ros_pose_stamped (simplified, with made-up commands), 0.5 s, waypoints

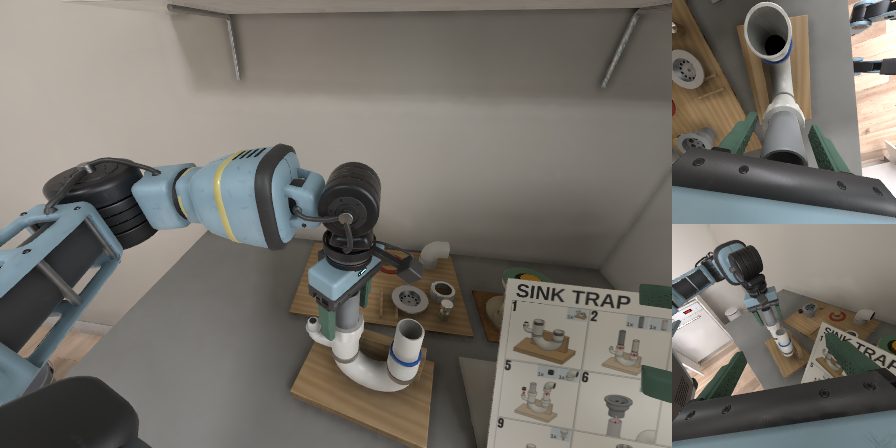R 443 -138 341, 23 89 -40, 96 -27 -4, 110. L 455 160 185, 0 1 -100, -97 25 0, 72. Base. Camera 186 41 548, 75 38 -55, 45 -89 0
right_pose: {position: {x: 0.4426, y: -0.1379, z: 0.3413}, orientation: {x: -0.674, y: -0.495, z: -0.426, w: 0.345}}
right_gripper: {position: 0.1100}
left_pose: {position: {x: 0.4552, y: 0.1600, z: 0.1850}, orientation: {x: -0.613, y: 0.790, z: 0.004, w: 0.003}}
left_gripper: {position: 0.0717}
base: {forward: 0.0000, left: 0.0000, turn_left: 0.000}

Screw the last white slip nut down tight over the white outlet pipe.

right_pose: {position: {x: 0.4423, y: -0.1381, z: 0.3413}, orientation: {x: -0.674, y: -0.495, z: -0.426, w: 0.345}}
left_pose: {position: {x: 0.4393, y: 0.1635, z: 0.2775}, orientation: {x: -0.613, y: 0.790, z: 0.004, w: 0.004}}
base: {forward: -0.0001, left: 0.0002, turn_left: 0.000}
